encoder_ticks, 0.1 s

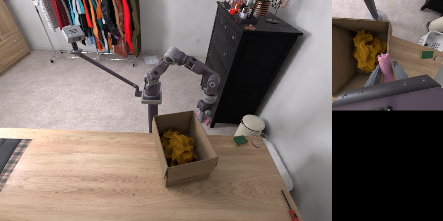R joints -31 35 35 80 -20 69 38, 427 332 321, 1 3 -100, -50 87 2, 42. Camera 1119 80 1038, -72 2 -69, -1 100 4
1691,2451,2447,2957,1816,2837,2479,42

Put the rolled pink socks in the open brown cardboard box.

1776,2400,2443,3012,1842,2835,2406,36
